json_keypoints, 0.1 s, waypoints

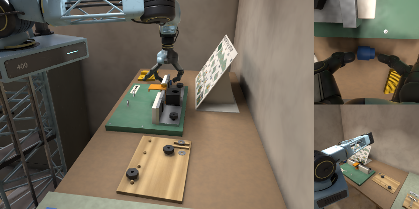R 314 652 32, 0 0 -100, -94 -35 0, 52, tips 0 -39 161, 30 125 156, 0 37 163, -30 119 162. Base. Camera 942 -490 518, -47 77 -44, 86 52 -1
{"arm": {"points": [314.0, 651.6, 152.4, 348.0, 665.0, 32.6, 280.4, 639.4, 32.3], "thumb": [0.0, -38.9, 161.1], "index": [30.3, 125.1, 156.4], "middle": [0.0, 36.6, 163.0], "ring": [-30.3, 118.7, 162.2]}, "base": [0.0, 0.0, 0.000]}

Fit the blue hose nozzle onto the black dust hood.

{"arm": {"points": [315.6, 652.4, 130.4, 349.6, 666.0, 10.6, 282.3, 640.5, 10.2], "thumb": [0.0, -39.3, 161.3], "index": [30.3, 124.0, 157.2], "middle": [0.0, 36.4, 162.9], "ring": [-30.3, 124.0, 157.3]}}
